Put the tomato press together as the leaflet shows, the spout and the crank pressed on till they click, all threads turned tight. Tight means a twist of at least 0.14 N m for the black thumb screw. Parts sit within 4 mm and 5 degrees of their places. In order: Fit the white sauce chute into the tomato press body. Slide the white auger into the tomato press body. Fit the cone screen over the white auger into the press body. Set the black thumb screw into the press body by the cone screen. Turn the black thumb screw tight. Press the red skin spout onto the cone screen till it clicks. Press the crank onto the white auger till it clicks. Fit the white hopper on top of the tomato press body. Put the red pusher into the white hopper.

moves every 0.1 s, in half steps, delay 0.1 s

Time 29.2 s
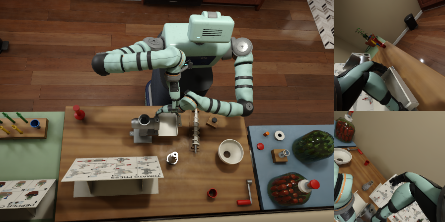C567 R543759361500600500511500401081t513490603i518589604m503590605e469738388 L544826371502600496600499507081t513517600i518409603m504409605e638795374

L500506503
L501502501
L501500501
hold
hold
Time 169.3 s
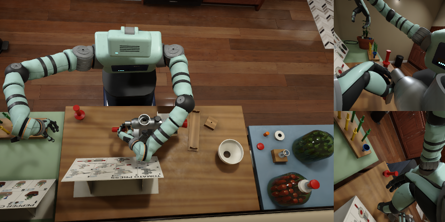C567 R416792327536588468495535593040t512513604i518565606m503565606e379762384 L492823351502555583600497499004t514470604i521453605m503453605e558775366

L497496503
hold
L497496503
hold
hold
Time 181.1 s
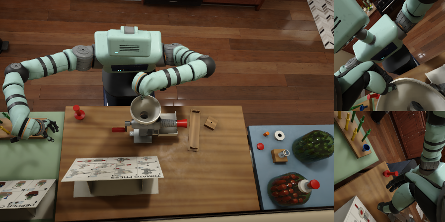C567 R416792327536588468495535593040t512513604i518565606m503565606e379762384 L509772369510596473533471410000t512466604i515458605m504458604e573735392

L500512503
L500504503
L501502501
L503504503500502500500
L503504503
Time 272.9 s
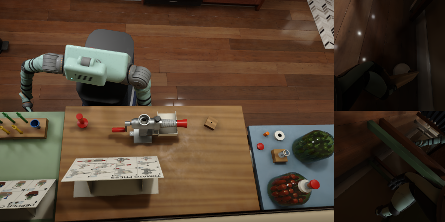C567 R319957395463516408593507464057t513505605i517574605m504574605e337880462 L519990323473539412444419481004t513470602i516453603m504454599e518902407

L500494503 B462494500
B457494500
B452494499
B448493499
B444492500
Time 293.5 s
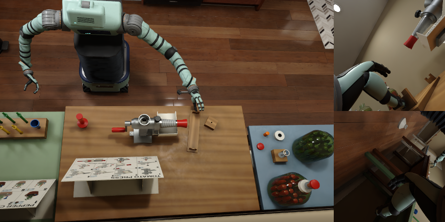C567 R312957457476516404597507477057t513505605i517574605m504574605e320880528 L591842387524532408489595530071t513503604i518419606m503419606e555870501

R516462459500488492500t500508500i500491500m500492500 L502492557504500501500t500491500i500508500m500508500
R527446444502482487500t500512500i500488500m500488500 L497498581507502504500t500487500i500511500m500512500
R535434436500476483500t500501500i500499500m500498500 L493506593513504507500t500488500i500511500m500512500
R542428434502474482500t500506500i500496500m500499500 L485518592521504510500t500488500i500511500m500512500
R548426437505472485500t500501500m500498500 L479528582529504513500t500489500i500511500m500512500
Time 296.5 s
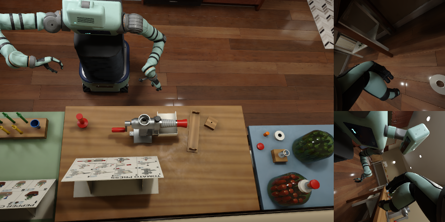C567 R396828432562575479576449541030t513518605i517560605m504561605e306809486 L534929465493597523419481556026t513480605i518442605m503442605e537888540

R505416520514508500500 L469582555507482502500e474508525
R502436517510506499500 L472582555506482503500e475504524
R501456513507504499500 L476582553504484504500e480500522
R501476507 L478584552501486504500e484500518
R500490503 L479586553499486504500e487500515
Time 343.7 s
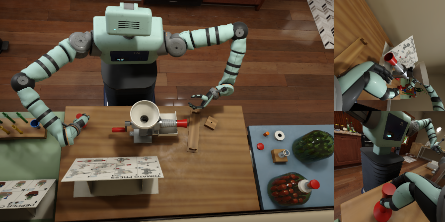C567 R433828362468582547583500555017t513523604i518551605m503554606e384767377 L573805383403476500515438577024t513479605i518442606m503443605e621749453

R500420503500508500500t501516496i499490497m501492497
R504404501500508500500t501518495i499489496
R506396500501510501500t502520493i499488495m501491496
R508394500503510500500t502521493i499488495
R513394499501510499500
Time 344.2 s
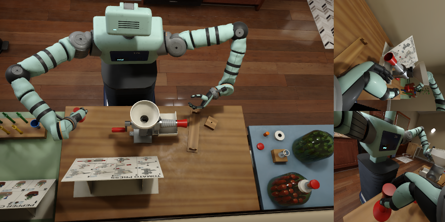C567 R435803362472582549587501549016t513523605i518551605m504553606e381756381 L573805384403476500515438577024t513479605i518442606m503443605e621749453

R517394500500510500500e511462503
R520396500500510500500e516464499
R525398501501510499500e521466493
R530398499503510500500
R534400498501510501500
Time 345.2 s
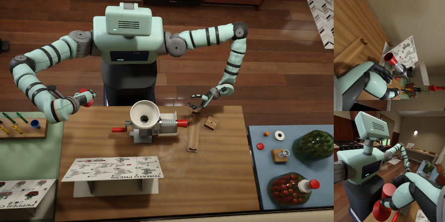C567 R453751360481582554595501532016t513523605i518551605m504553606e394739378 L573805383403476500515438577024t513479605i518442606m503443605e621749453

R586450492500510500500
R594462491499510499500
R598472492500510497500
R599480491501510499500
R601488489500510500500
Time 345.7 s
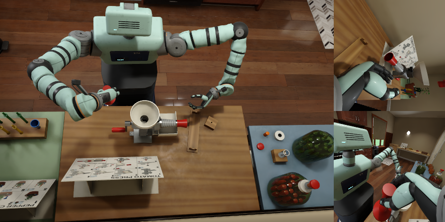C567 R479738357486582556597500524016t513523605i518551605m504553606e415733372 L574805383403476500515438577024t513479605i518442606m503443605e621749453

R601496489499512499500
R601504489499512499500
R594518491499510499500
R572548494499510499500
R544574497499510499500
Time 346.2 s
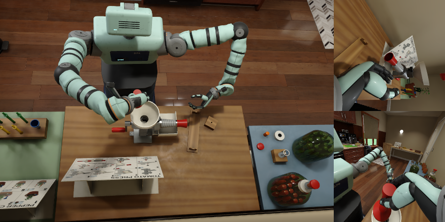C567 R507738354491582557599501515016t513523605i518551605m504553606e439732369 L574805383403476500515438577024t513479605i518442606m503443605e621749453

R517580498500510497500e476536478
R503574500500508497500
R497556503499506499500
R497536503
R499518501500502500500
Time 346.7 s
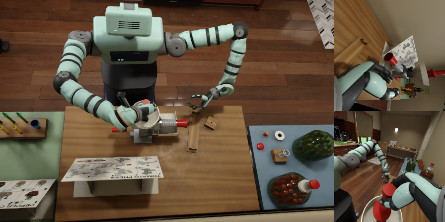C567 R514759353496582557600500507016t513523605i518551605m504553606e433742364 L573805383403476500515438577024t513479605i518442606m503443605e621749453

R499508501500502500500
R497504503
R496502504
R496502501
R497502503
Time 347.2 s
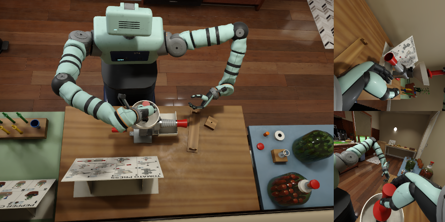C567 R514761353497582558600500506016t513523605i518551605m504553606e432743364 L574805383403476500515438577024t513479605i518442606m503443605e621749453

R497500503
hold
hold
R499508504494502500500
R498520507489502500500
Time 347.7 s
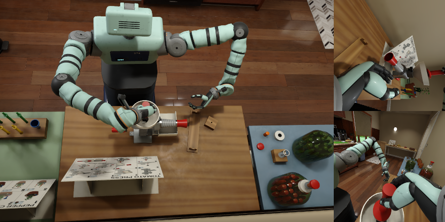C567 R514762353497582558600500506016t513523605i518551605m504553606e432743364 L574805383403476500515438577024t513479605i518442606m503443605e621749453

R497524506489500500500
R497524506490500498500
R499524504494500500500
R497524503497500500500
R497524503
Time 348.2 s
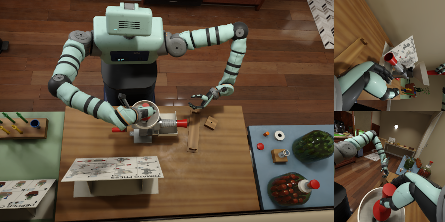C567 R514770354497586550600500505016t513523605i518551605m504553606e429745363 L574805383403476500515438577024t513479605i518442606m503443605e621749453

R497524503t503521493i499489496m500490496
R497524503
R497522503
R497516503
R499512501
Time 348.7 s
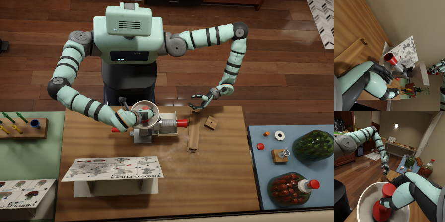C567 R514777354497587550600500505016t514523605i518551605m503553606e427748362 L574805383403476500515438577024t513479605i518442606m503443605e621749453

R499506501
R497502503
hold
hold
hold
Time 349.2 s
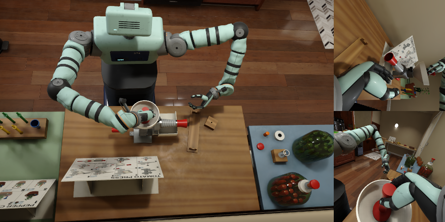C567 R514779354497587550600500505016t514523605i518551605m503553605e427749362 L574805383403476500515438577024t513479605i518442606m503443605e621749453

R497498503t501511497i499494498m500495498
Rt500501500i500499500m500499500
Rt500499500i500501500m500501500
Rt500499500i500501500m500502500
Rt500499500i500502500m500502500
Rt500498500i500503500m500503500
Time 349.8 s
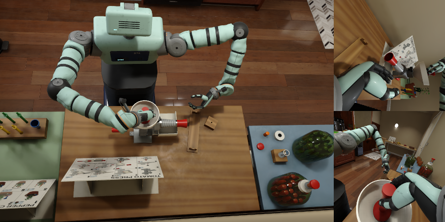C567 R514779354497587550600500505020t514521605i518553605m503555606e427749362 L574805383403476500515438577024t513479605i518442606m503443605e621749453

Rt500492500i500511500m500508500
Rt499488500i500515500m500513500
Rt499487500i500515500m501514500
Rt499492500
Rt500496499
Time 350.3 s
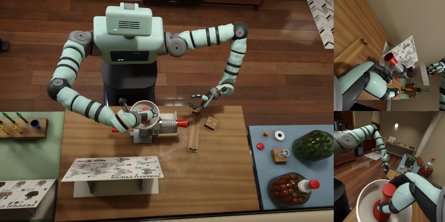C567 R514779354497587550600500505049t513508605i518570606m503570606e427749362 L574805383403476500515438577024t513479605i518442606m503443605e621749453

Ri500502500
hold
hold
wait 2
R497482494
R499468484
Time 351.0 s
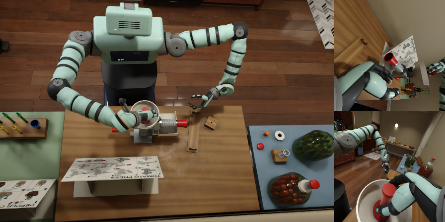C567 R514778353497587550600500505052t513507604i518571606m504572606e428749362 L573805383403476500515438577024t513479605i518442606m503443605e621749453

R499462482
R498462483
R498462483
R495460483
R476450481
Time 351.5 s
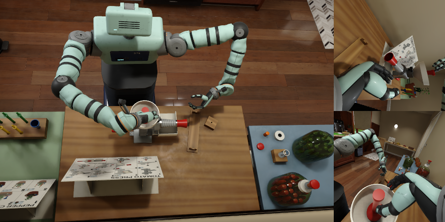C567 R514768347497587550600500505052t513507604i518571606m504572606e433744363 L574805383403476500515438577024t513479605i518442606m503443605e621749453

R454442481
R432448487
R421458498
R428472503
R446482505
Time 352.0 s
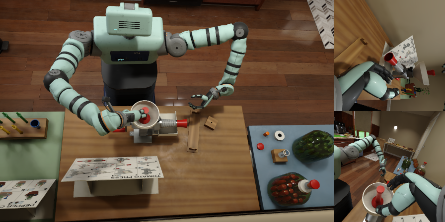C567 R497756344498587550600500505052t513507604i518571606m504572606e423739366 L573805384403476500515438577024t513479605i518442606m503443605e621749453

R469490505
R486496505
R493498504
R493496501
R491496503
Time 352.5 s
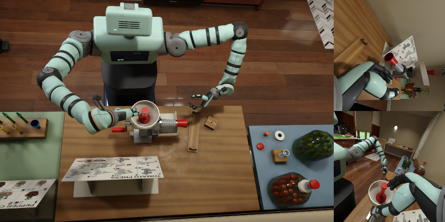C567 R493755344497587550600500505052t513507604i518571606m504572606e420739367 L574805383403476500515438577024t513479605i518442606m503443605e621749453

R493496504
hold
hold
R497498503
hold
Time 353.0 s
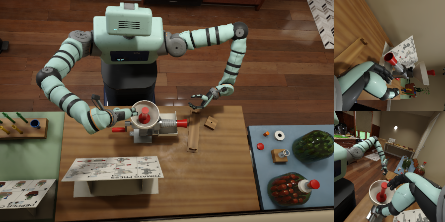C567 R492755344497587550600500505052t513507604i518571606m504572606e419738367 L574805383403476500515438577024t513479605i518442606m503443605e621749453

hold
hold
hold
hold
hold
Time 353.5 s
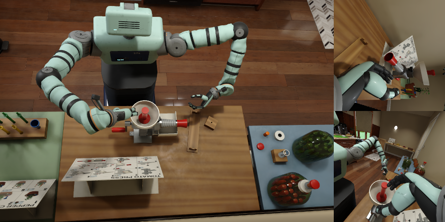C567 R492755344497587550600500505052t513507604i518571606m504572606e419738367 L574805383403476500515438577024t513479605i518442606m503443605e621749453

done
